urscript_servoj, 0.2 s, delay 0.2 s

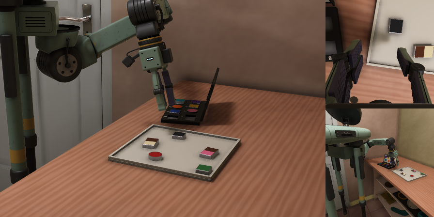R joints -27 109 65 130 75 88 93, 508 -274 906, 22 -20 -96, -38 -92 11, 56. Torso joints 540. Base. Camera 297 -1476 1276, 16 94 -30, 99 -16 2
servoj([-0.4703, 1.9023, 1.1422, 2.2674, 1.3156, 1.5388, 1.6277])
rq_move(135)
set_torso([0.540])
set_base([0.000, 0.000, 0.0000])

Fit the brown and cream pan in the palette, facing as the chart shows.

servoj([-0.1237, 1.9097, 1.2715, 2.0099, 1.2129, 1.6462, 1.5806])
set_base([0.000, 0.000, 0.0002])
